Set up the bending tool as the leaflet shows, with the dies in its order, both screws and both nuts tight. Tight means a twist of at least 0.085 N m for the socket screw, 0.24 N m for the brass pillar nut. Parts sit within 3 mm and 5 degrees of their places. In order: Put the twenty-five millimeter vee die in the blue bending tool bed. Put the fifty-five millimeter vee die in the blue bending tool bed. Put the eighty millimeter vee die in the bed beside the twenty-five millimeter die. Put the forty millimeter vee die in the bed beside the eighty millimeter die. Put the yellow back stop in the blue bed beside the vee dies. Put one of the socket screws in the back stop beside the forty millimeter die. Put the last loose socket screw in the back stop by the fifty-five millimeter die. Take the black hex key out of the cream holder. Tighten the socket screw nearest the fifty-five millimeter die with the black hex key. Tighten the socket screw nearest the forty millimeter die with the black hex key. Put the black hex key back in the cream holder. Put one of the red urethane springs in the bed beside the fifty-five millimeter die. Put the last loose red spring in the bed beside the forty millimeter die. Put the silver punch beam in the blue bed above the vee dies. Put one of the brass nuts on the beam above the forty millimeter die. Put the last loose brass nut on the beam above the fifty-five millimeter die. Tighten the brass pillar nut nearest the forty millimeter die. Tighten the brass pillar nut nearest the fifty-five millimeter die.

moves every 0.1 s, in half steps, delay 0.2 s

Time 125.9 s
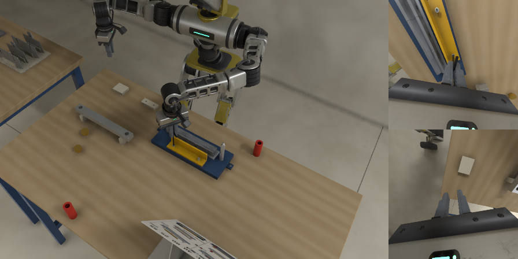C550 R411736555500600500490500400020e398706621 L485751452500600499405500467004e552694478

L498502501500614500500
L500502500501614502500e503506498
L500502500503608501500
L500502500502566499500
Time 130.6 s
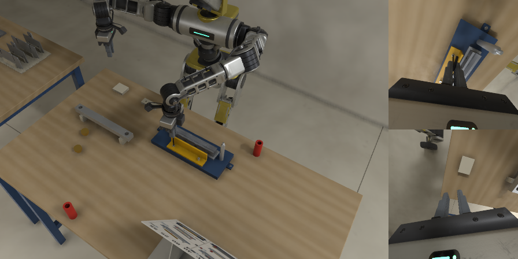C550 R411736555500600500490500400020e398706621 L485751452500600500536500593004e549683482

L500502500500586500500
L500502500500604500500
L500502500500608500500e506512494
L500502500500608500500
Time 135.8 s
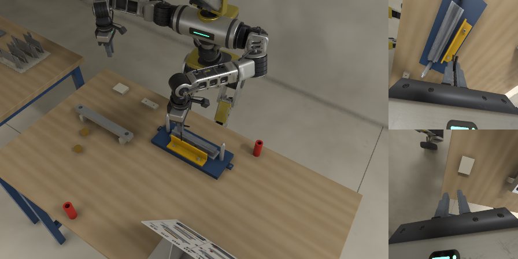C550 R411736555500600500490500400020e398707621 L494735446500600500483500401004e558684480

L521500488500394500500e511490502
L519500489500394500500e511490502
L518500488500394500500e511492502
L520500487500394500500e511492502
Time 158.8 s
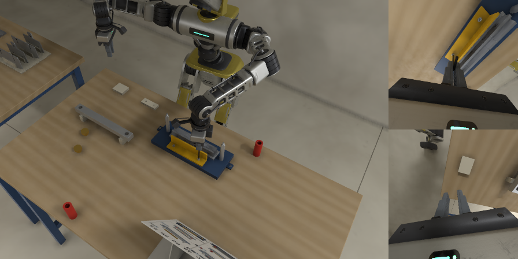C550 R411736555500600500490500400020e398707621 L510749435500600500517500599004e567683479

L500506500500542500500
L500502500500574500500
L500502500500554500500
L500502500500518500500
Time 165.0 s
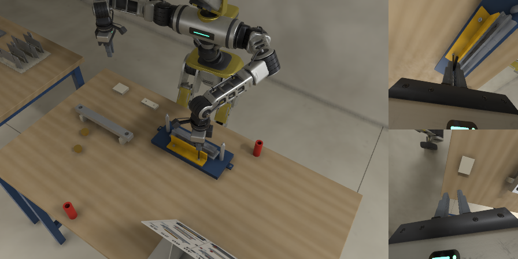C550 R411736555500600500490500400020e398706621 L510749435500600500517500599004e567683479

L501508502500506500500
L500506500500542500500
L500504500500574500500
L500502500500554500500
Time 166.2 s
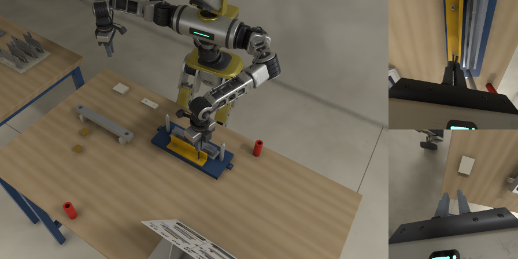C550 R410736555500600500490500400020e398707621 L510751436500600499580500560004e568686478

L500502500500618500500
L500502500500618500500e503510498
L500502500500616500500
L500502500500616500500
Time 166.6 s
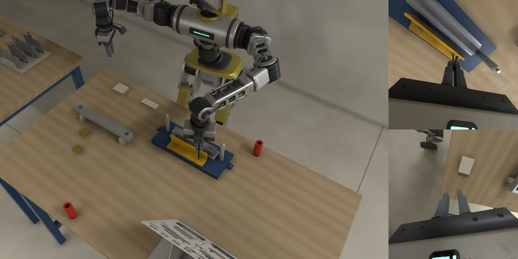C550 R410736555500600500490500400020e398706621 L510751436500600500597500475004e569689477

L500502500500616500500e503508498
L500502500500616500500
L500502500500618500500
L500502500502618499500e500506500
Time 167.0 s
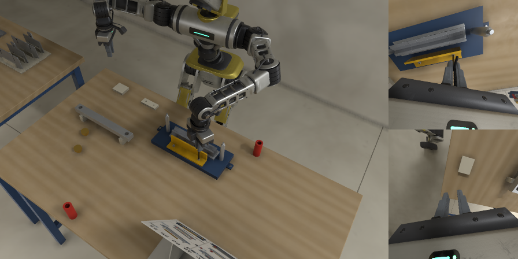C550 R411736555500600500490500400020e398706621 L510751436500600500542500409004e570691477

L500502500500616500500
L498502501500616500500
L500502500500616500500e501510497
L500502500500616500500
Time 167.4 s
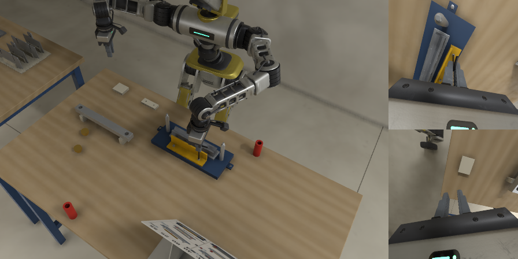C550 R410736555500600500490500400020e398706621 L510751435500600500455500411004e570693476

L500502500500616500500e499502498
L500502500502618499500
L500502500502618499500
L500502500500616500500e502508499
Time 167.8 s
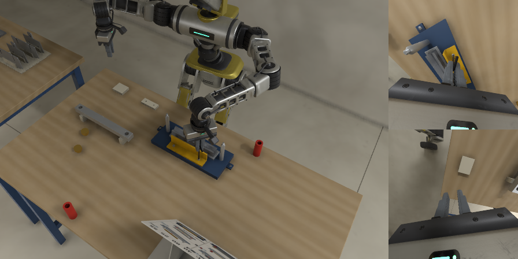C550 R411736555500600500490500400020e398706621 L510751435500600500402500478004e570695476

L500500500500606500500
L500492500500560500500
L500486500501506502500
L501484502500454500500
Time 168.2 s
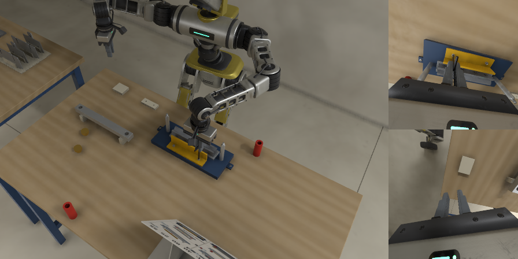C550 R411736555500600500490500400020e398707621 L510751435500600500420500560004e570696476

L501494502500416500500e498488501
L500500500500396500500
L500500500500386500500
L500500500500384500500e498492501
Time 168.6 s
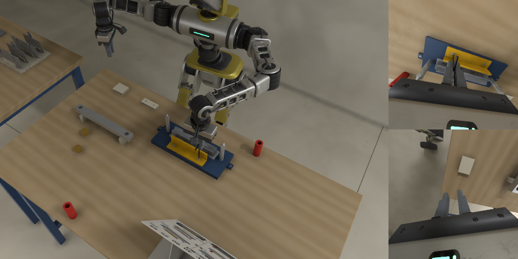C550 R411736555500600500490500400020e398706621 L510749436500600500411500546004e570695476

L500502500500384500500
L498500501500384500500e497488502
L498502501500382500500
L499500498500382500500
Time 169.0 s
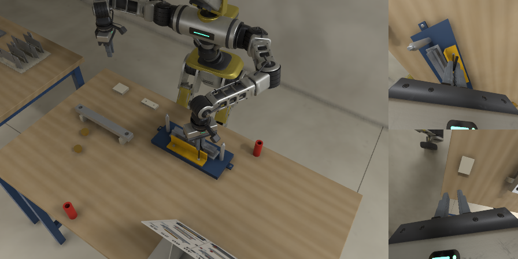C550 R411736555500600500490500400020e398706621 L510749435500600500412500452004e570694476

L500500500500384500500e497490502
L500500500500384500500
L500498500500384500500
L500500500500384500500e497490502
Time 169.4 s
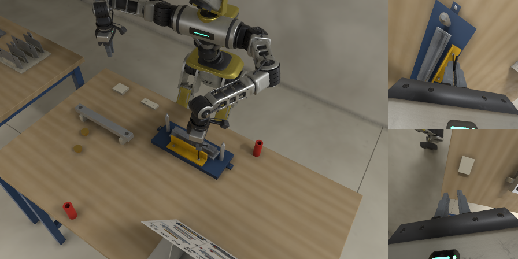C550 R411736555500600500490500400020e398706621 L510749435500600500483500401004e570692477

L500500500500382500500
L500500500500382500500e498488504
L500502500501384502500
L500500500500384500500
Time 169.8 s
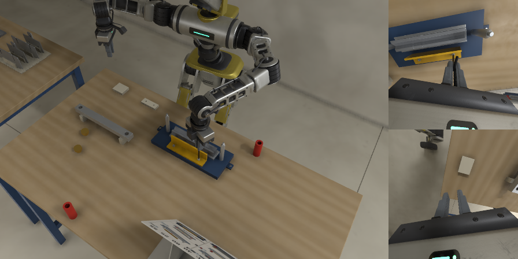C550 R411736555500600500490500400020e398706621 L510749435500600500566500425004e569690477

L502500499500382500500e496486505
L500500500500384500500
L498500501500384500500
L500500500500384500500e496486505
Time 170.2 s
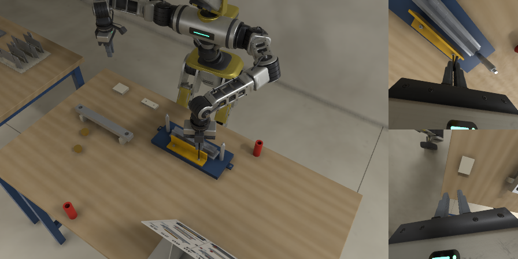C550 R411736555500600500490500400020e398706621 L510749436500600500600500494004e568687478

L502500499500384500500
L500500500500390500500
L500500500500404500500e496488505
L500500500500442500500
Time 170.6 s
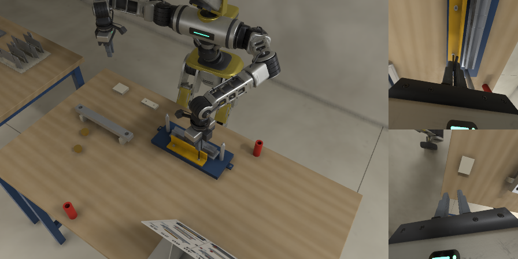C550 R410736555500600500490500400020e398706621 L510749435500600500559500581004e567685479

hold
hold
hold
L500502500
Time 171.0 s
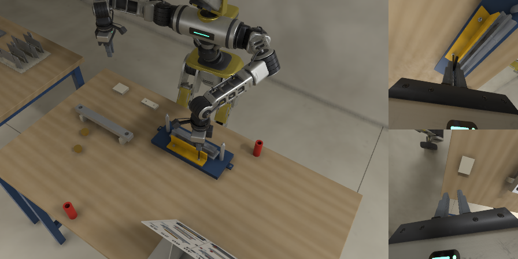C550 R411736555500600500490500400020e398706621 L510749435500600500517500599004e566683479

L500506500
L500508500
L500508500
L500506500
hold
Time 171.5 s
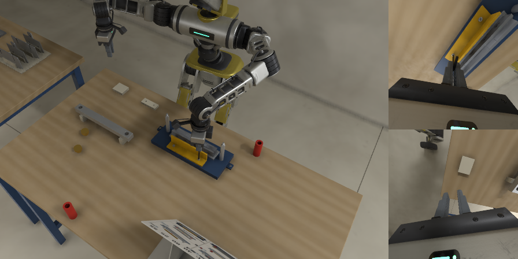C550 R411736555500600500490500400020e398706621 L510750435500600500517500598004e566684479

hold
L500502500500546500500
L500502500500592500500
L500502500500606500500e505510497
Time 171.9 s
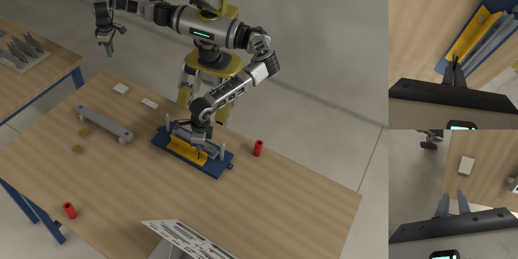C550 R411736555500600500490500400020e398706621 L510751435500600500522500598004e566684479

L500502500500608500500
L500502500500608500500
L500502500500608500500e506508498
L500502500500610500500
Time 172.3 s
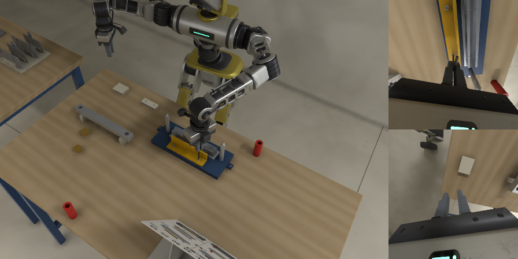C550 R410736555500600500490500400020e398706621 L510751435500600500586500551004e568687478

L500502500500610500500
L499502498500608500500e503510498
L499502498500608500500
L500502500500608500500e503508498
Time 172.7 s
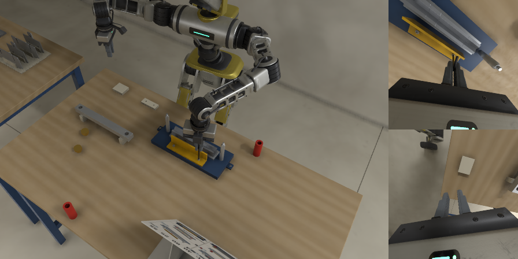C550 R411736555500600500490500400020e398706621 L510751435500600500595500470004e569689477

L500502500500608500500
L500502500500608500500
L500502500500608500500e502506499
L500502500501610502500
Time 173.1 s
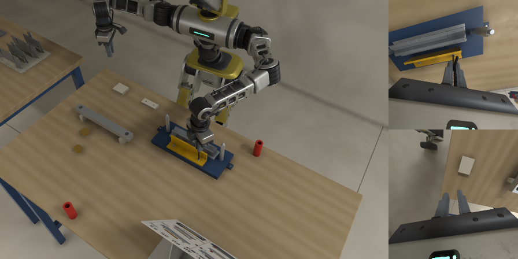C550 R411736555500600500490500400020e398706621 L510751436500600500543500410004e569691477

L499502498500610500500
L497502499500608500500e499506498
L498502501500608500500
L498502501500608500500
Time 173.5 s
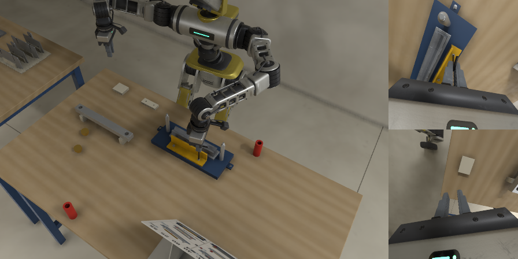C550 R411736555500600500490500400020e398707621 L510751435500600500471500404004e570693476

L500502500501608502500e504506499
L500502500501610502500
L500502500500610500500
L500502500500608500500e502506499
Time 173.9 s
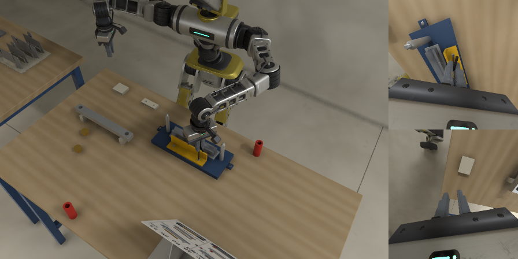C550 R411736555500600500490500400020e398706621 L510751435500600500406500466004e570694476

L500502500500600500500
L500502500500564500500
hold
hold
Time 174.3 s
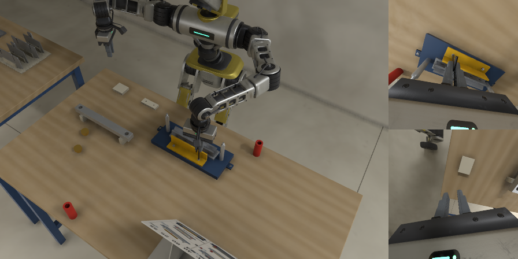C550 R411736555500600500490500400020e398706621 L510751435500600500406500535004e570696476

hold
L500500500500486500500
L500498500500472500500
L500492500500478500500
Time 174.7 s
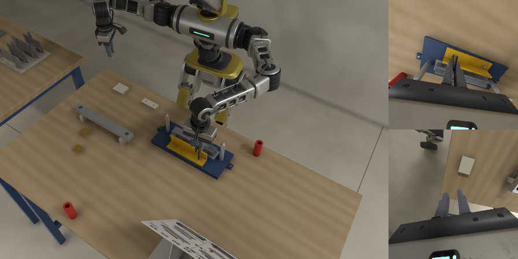C550 R411736555500600500490500400020e398706621 L510751435500600500409500542004e570696476

L500488500
L500490500500498500500
hold
hold
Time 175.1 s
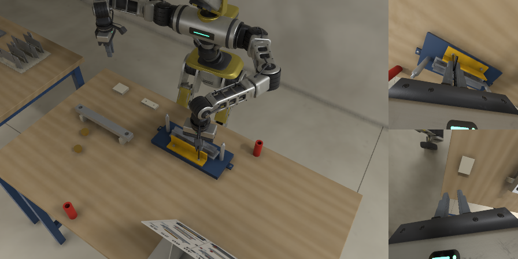C550 R411736555500600500490500400020e398706621 L510750435500600500405500531004e570696476

hold
L500490500
L500478500
L501462504501494497500e494476506
L499452510499484496500e493470507
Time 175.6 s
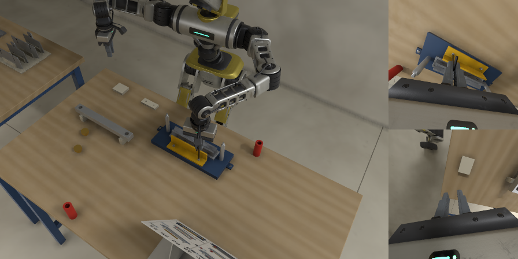C550 R411736555500600500490500400020e398706621 L510749435500600500405500530004e570695476

L497448524499464491500e488468508
R502500499 L495454542502444484500e483466511
R513500494500502493500 L492466560503424479500e475470510
R527500487499506484504 L491476573505410475500e473476511
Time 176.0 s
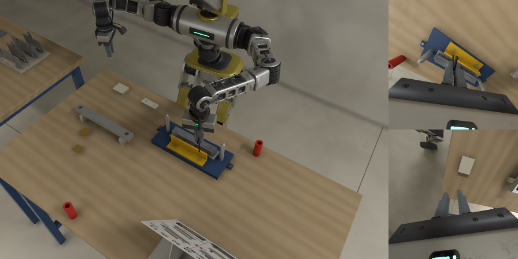C550 R411736555500600500490500400020e398706621 L510739438503600500401503516004e569689477

R550498471498510475500 L490482582510404476500e474482508
R573496458494514470500 L488486590514402478500e479488505
R590496447494514470500 L484490595518402481500e493492504
R599494443495512472500 L481492597520402484500e508494502
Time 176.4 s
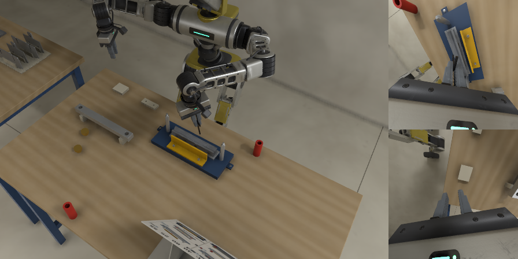C550 R415736553508600499487500401024e397706618 L508733451516598508409518462004e563684479

R601494442494512473500 L477496595524402489500e528500498
R601494442493512476500e494482444 L475498596527402494500e548502496
R600494440492510477500 L472498594528402498500e565502500
R601492439492510477500 L471498589527402504500e581500506
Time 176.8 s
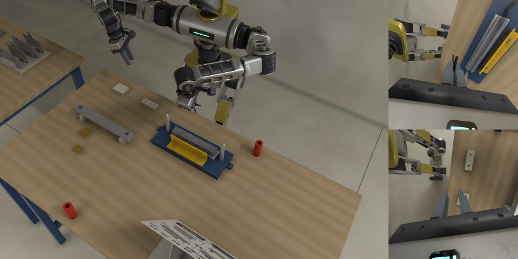C550 R438734539532595493476501403024e395703607 L504731475512592537469539413004e565682480

R601492439490512475500 L469498583526400509500e593500512
R600492440489512473500 L469498576526402514500e595498520
R591492446488512472500 L470496566523408516500e588490527
R579492452487514470500 L474494554517416518500e572484531
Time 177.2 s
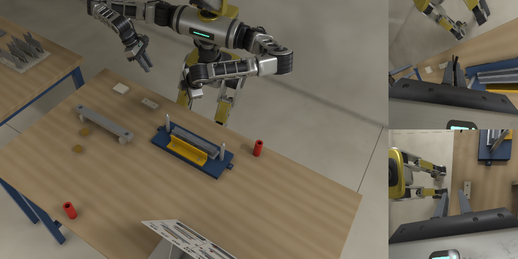C550 R460733526547587485468500405024e394700593 L498731495476583550533555423004e582682481

R556494465488512475500 L481494537511436517500e549478530
R535496477491510482500 L488494522508458512500
R515498487495506489500 L494496509503480505500
hold
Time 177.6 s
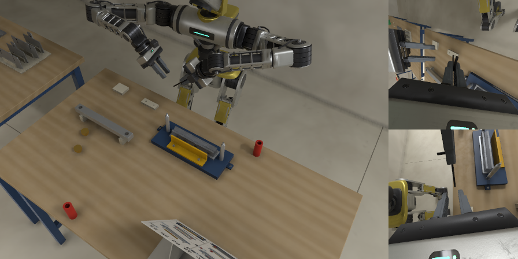C550 R476731516560576475460501408024e395701584 L493731506443574536561568459004e596678487

L500500500
hold
hold
R506506498
R513514494
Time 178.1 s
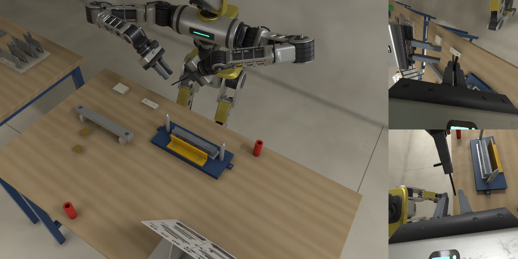C550 R479731514564571470457500410024e395702583 L492730508436571530564571469004e597676489

R522524490
R525528488
R521524488
R516518492497500499500
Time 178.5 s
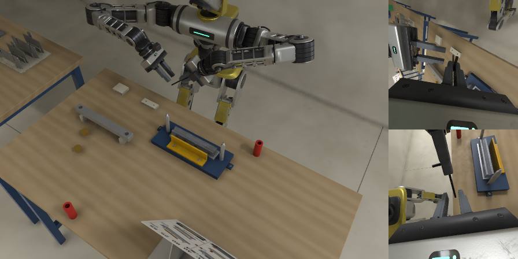C550 R482734513564571470457500410024e396703580 L492730508436571530563571469004e597676489

R509510496
hold
hold
R500498500500500500476
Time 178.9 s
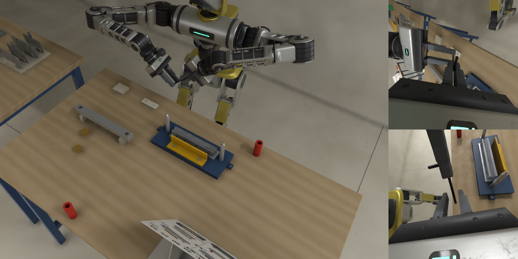C550 R485738511564570469457499410024e397704576 L492730508436571530563571468004e597676489

hold
hold
R500500500
hold
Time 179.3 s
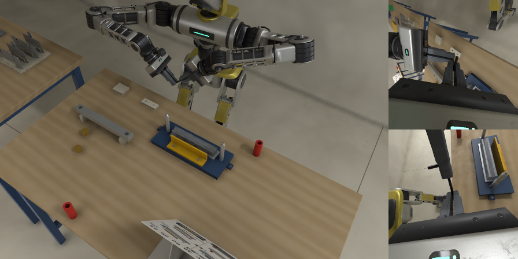C550 R485738511564570469457499410004e397704576 L492730508436571530563571469004e598676489

hold
L500500500500500500516
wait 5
L508492497
L514484493
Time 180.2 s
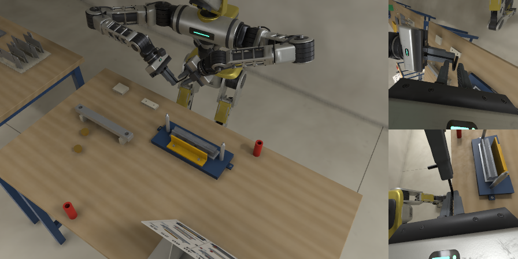C550 R485738511564570469457499409004e397704576 L492730508436571530563571468020e598676489

L522474490
L528468488
L525472488
L518480491
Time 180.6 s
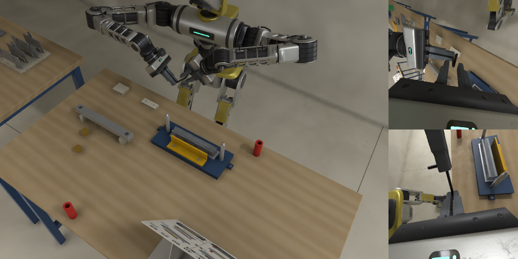C550 R485738511564570469457499410004e397704576 L495727507436571530563571469020e601677490

L509490496
hold
hold
hold
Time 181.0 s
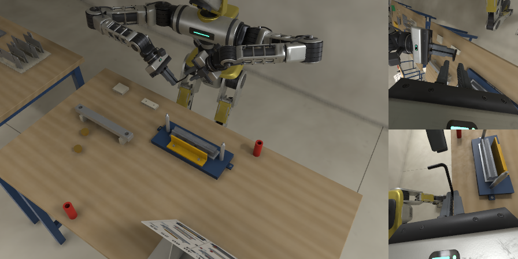C550 R485738511564570469457499410004e397704576 L499722505436571530563571469020e606679492

R496500498502514503500 L512504492499492496500
R492502498504528507500 L529506485496482491500
R484506501508548509500 L552510477494472484500
R472508502512566511500 L571516469494464477500e549512534
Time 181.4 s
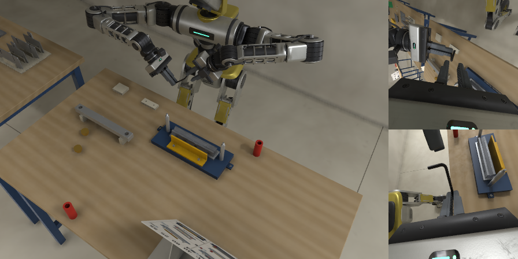C550 R485738511561572466451500413004e397703576 L501723503437572527566569471020e607679493

R460510505515578512500 L585518465495458472500e554530531
R452512511517584510500 L592520462497454471500e551540529
R440514519520590508500 L600520459499454469500e547546526
R430518525523596506500 L607520459500454468500e542548527
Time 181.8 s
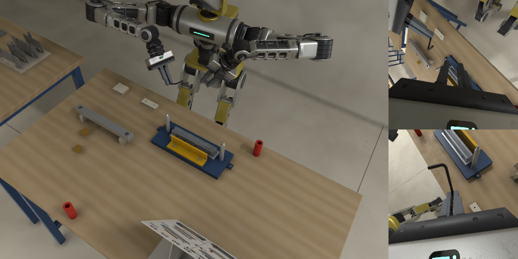C550 R478740512532580449414501448004e398695577 L517726497445584507583555490020e617682500

R423522532526598502500 L612520459502452467500e536552524
R417524539525598498500e507484496 L613522460507452467500
R415526542524598493500e499492510 L614522462512450468500
R416528544522600490500 L612520463513448469500
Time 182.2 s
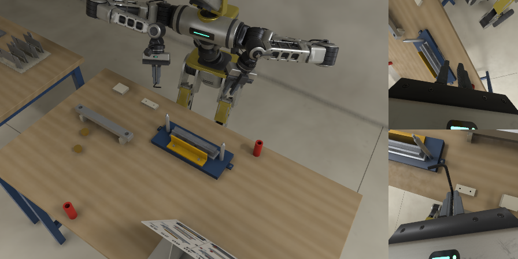C550 R464744517497588452400501509004e401689573 L538730489463593493591537518020e627693506

R422530542519600485500 L604518469514452471500
R428530544518598481500 L592514472515456473500
R436530541514598478500e484526547 L570510479514464478500
R444532535509598477500e485526553 L547506488512476485500
